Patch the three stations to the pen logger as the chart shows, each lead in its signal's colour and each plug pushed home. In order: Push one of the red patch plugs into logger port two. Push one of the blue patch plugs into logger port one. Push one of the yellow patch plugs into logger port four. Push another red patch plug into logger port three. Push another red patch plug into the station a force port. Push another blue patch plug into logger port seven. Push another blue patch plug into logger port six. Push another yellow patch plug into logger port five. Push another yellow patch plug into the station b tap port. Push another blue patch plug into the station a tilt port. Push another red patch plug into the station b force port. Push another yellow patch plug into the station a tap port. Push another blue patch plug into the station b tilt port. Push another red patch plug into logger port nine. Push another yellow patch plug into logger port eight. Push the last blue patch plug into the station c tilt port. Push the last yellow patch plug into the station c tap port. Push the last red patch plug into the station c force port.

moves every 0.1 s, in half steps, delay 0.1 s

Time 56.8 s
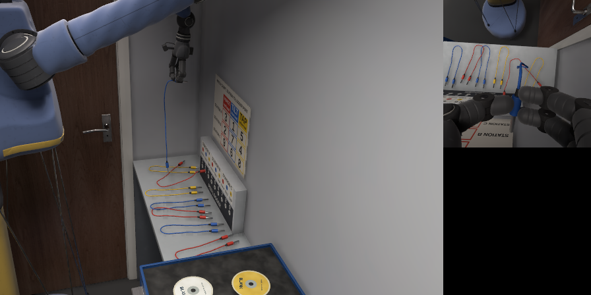C527 R459657720487599496469500595005t500484659i515511660m485512661e480542617

hold
hold
hold
hold
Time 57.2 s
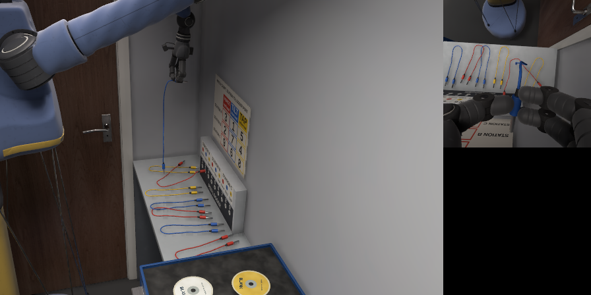C527 R459657720487599496469500595005t500484659i515511660m485512661e480542617

hold
hold
hold
hold
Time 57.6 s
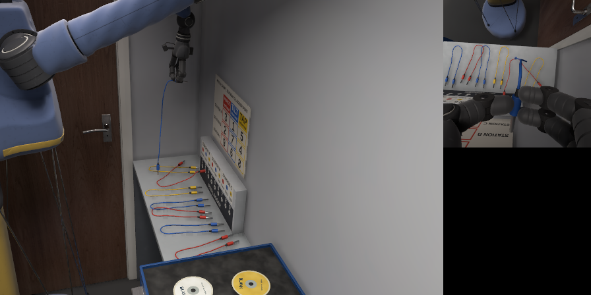C527 R459657720487599496469500595005t500484659i515511660m485512661e480542617

hold
hold
hold
hold
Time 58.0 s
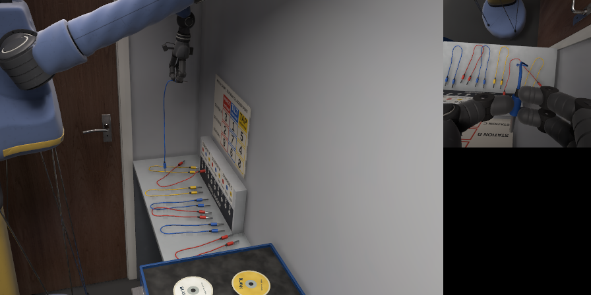C527 R459657720487599496469500595005t500484659i515511660m485512661e480542617

hold
hold
hold
R495496523
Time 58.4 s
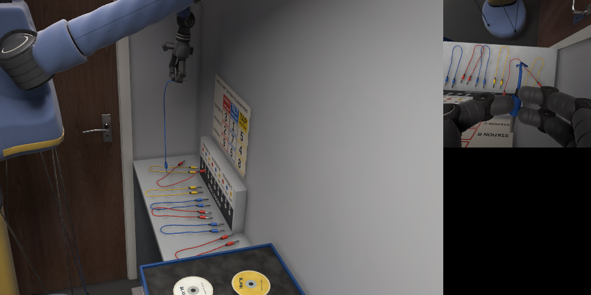C527 R459657720487599496469500595005t500484659i515511660m485512661e480542617

R494496547
R493498558
R493498557
R495498553
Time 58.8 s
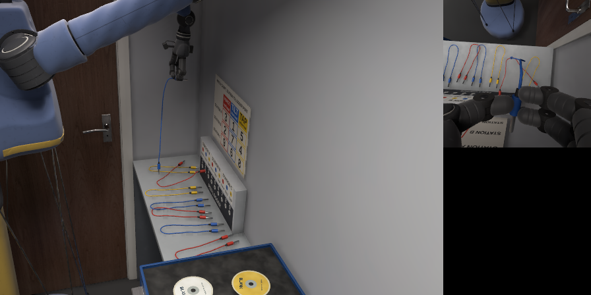C527 R458657729487599496469500595005t500484659i515511660m485512661e477544627

R496498555e480504555
R493496575500500500500e467504577
R491496594e451498593
R490500585e448490584
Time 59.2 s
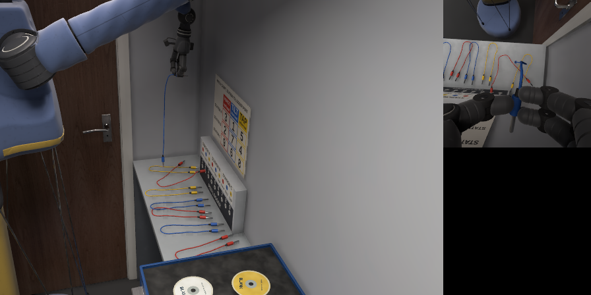C527 R458657747486599495469500595005t500484659i515511660m485512661e469543643

R491502567e460496563
R495508553e473512554
R496516550
R497522552
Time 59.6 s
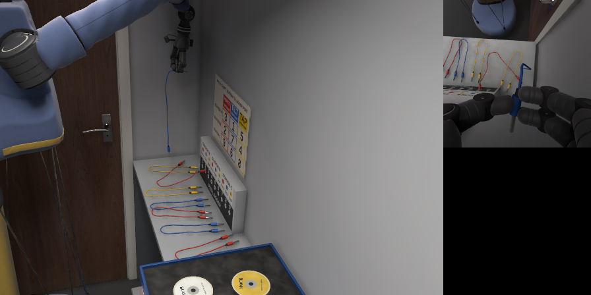C527 R457659759486599495469501595005t500484659i515511660m485512661e462544656

R497528548
R495540528501500497500
R495552503500498496500
R502562474500498496500
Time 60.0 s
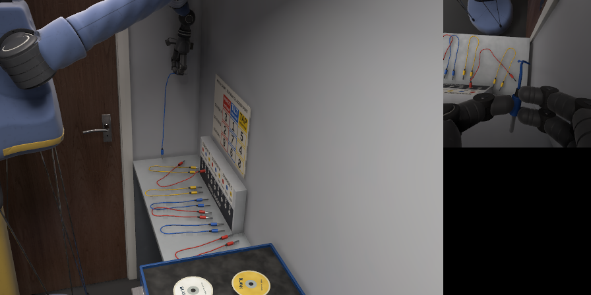C527 R457667767487599495469501595005t500484659i515511660m485512661e460551663

R508568452498498497500
R518568437498498497500
R519568430498498497500
R518570426497498495500
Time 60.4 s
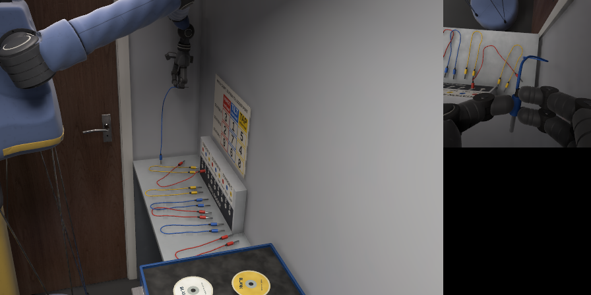C527 R460685755490599493467504594004t500484659i515511660m485512661e468558656

R517572427497496495500
R514576426496494493500
R514580426494494490500e522530478
R511586430494494490500e518536488
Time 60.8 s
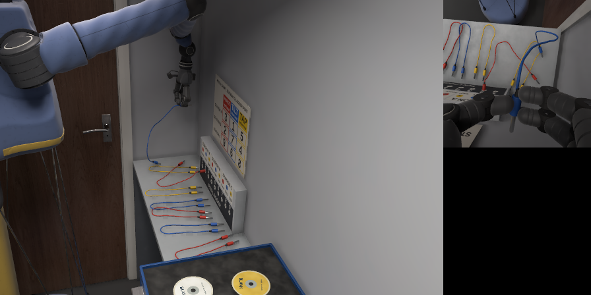C527 R465702738496599490464508593004t500484659i515511660m485512661e475565649

R512588434494494490500e517542490
R510594449495496491500e514556501
R508600466497498495500e510566510
R508606477498498497500e508574514
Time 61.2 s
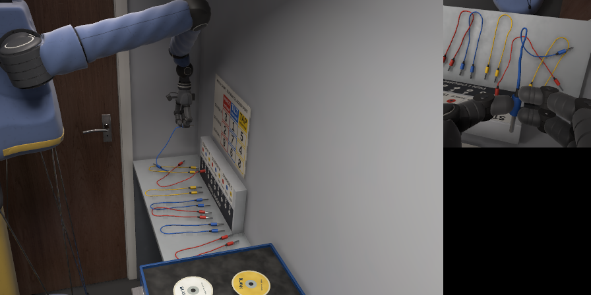C527 R468724726502599487462513591004t500484659i515511660m485512661e479576648

R507604484e504574516
R505602488501498497500e506582510
R505604488e507596505
R508600489501500497500e510608494
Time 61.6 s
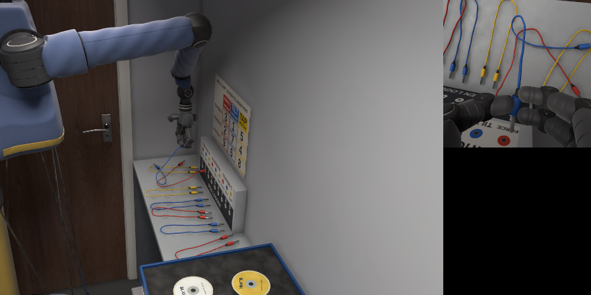C527 R470748723503599486461514591004t500484659i515511660m485512661e480594650

R511592491e507606492
R511574496e500582500
R513550502
R509524504
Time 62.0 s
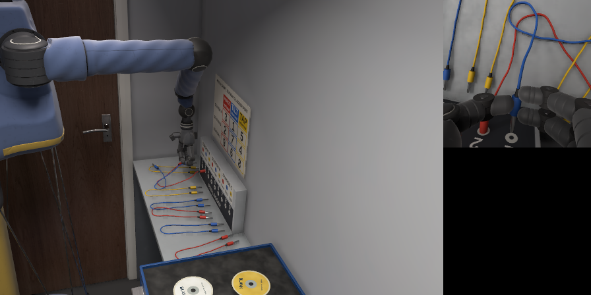C527 R473764722503599486461514591004t500484659i515511660m485512661e480610650

R505504504
hold
hold
hold
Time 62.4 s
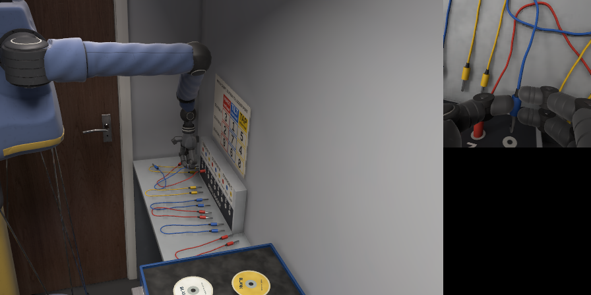C527 R474766723503599486461514591004t500484659i515511660m485512661e480611650

R498498501
R501498502
R501498502
hold
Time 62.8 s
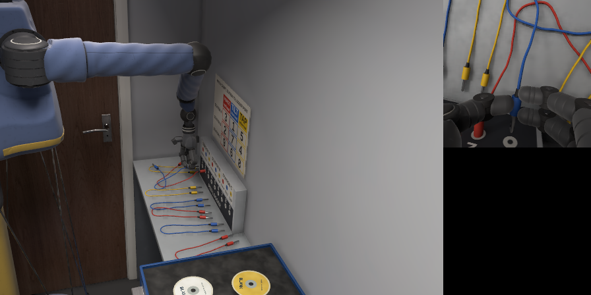C527 R475766723504599486461514591004t500484659i515511660m485512661e480611650

R497498499
hold
hold
R507496505
R516496509499500498500
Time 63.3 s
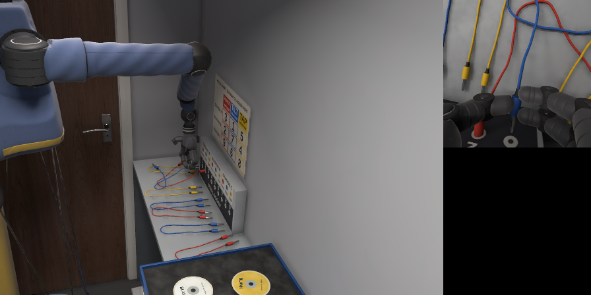C527 R475766723504599486461514591004t500484659i515511660m485512661e480611650

R516498509
R515498506
R514498504
R515496506
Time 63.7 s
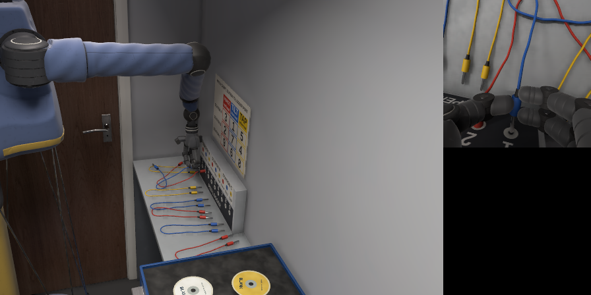C527 R480766724504599486461514591004t500484659i515511660m485512661e480612651

R510496506501500497500
R506498503502500495500
R506498503503500494500
R506496503e502510492
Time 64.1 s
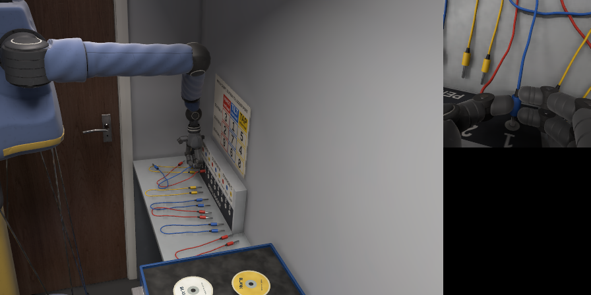C527 R481766725506599487461514591004t500484659i515511660m485512661e479612651

R504496503501500497500e502516495
Re498510501
hold
hold
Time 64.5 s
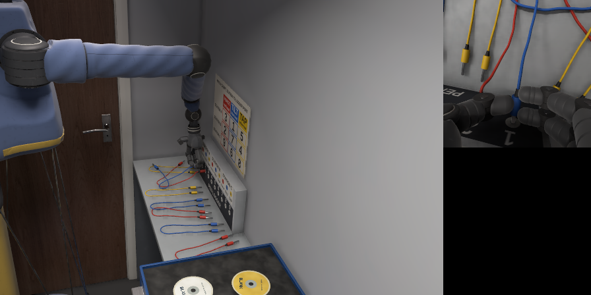C527 R482766725507599488462514591004t500484659i515510660m485512661e480613650

Rt500507496i500496498m500494497
Rt500503499i500498499m500498499
Rt500499500i500501500m500501500
Rt500498500i500502500m500502500
Rt500496500i500504500m500504500
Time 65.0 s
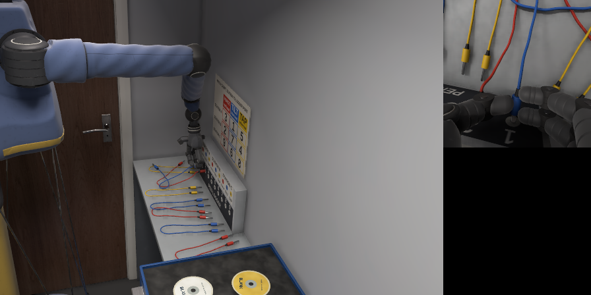C527 R483766726508599488462514591007t500483660i515511660m485513661e480613650

R497498499t500495500i500505500m500505500
Rt500496499i500507500m500507499
Rt500498499m500505499
Rm500502499
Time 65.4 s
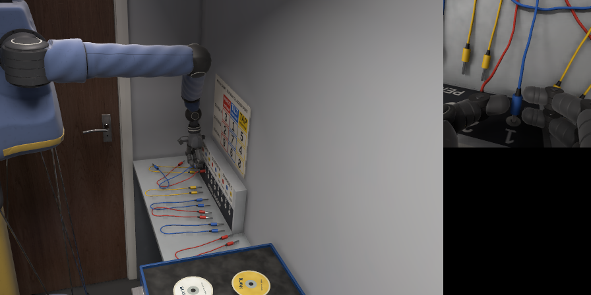C527 R483766725508599488462514591018t500479659i515519660m485520660e480613650

hold
R496498500500502500500
R487500498501506497500
R478502494503510494500t500501500
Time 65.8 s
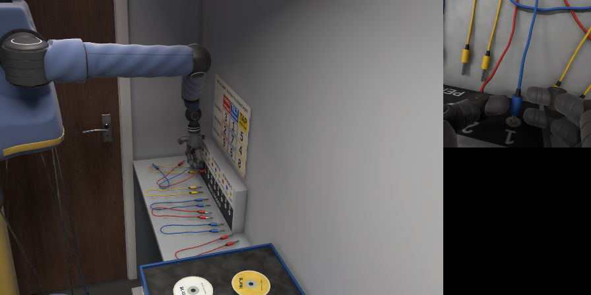C527 R482766725508599488464514592019t500478659i515519660m485520660e480613649

R474504494503510494500
R477502495502510495500e501524493
R487500498e501520493
R495500498e499510498
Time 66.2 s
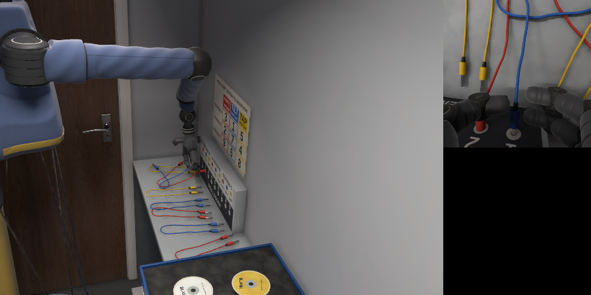C527 R478767724511599489470514595018t500479659i515519660m485520660e481616647

Re498506501
Rt500505500i500495500m500495500
hold
Ri500495500m500495500
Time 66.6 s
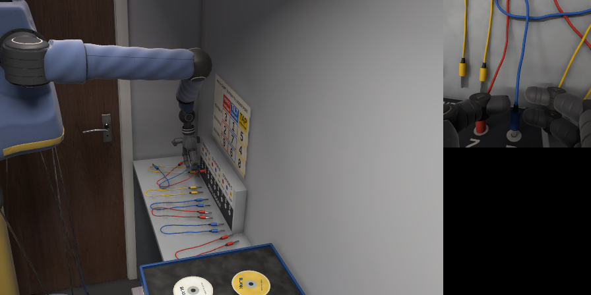C527 R478767724511599489470514594010t500483659i515515660m485516660e481616647

Rt500504500i500495500m500495500
Ri500495500m500495500
Rt500504500i500495500m500499500
Rt500499499i500495500m500500499
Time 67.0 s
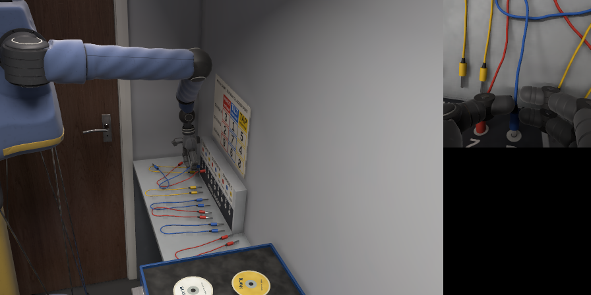C527 R478767724511599489470514594004t500486659i515511660m485513661e481616647

Rt500498499i500495500
Ri500495500
Ri500495500
Rt500502499i500500499m500499499
